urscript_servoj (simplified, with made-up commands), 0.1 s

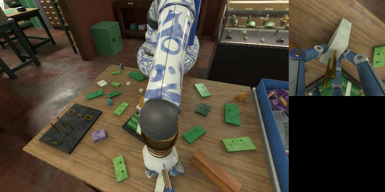R joints -28 62 -20 64 23 58 95, 630 188 862, 0 2 -100, 2 -100 -2, 14, tips 0 -30 146, 4 5 145, -8 5 144. Torso joints 571. Base. Camera 776 228 1318, -65 -31 -69, -37 93 -7
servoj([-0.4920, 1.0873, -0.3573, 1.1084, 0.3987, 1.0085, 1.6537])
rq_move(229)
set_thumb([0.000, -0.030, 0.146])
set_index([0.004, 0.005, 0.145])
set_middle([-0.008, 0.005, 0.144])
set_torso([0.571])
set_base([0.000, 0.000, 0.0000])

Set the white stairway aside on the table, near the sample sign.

servoj([-0.4899, 1.0932, -0.3546, 1.1079, 0.4010, 1.0019, 1.6515])
rq_move(255)
set_thumb([0.000, -0.017, 0.141])
set_index([-0.009, -0.005, 0.135])
set_middle([0.003, -0.001, 0.137])
